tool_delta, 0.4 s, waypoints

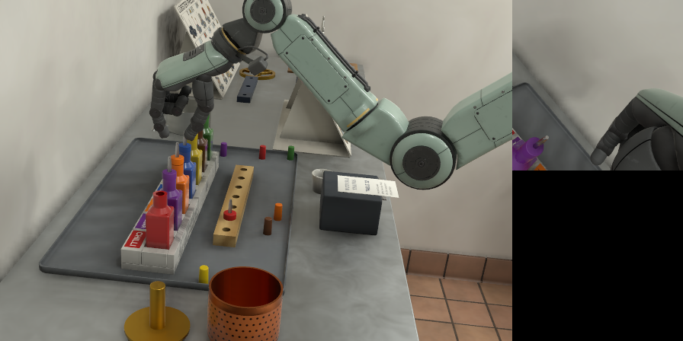R -112 400 1078, -9 98 16, -99 -8 -7, 12, tips 20 35 148, 21 78 150, 8 52 89, -14 48 80. Base. Camera 594, 3 40 92, 100 -6 0

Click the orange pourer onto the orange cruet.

R501499508505517520499t500500500i500500499m500500500r500500500 B500500500
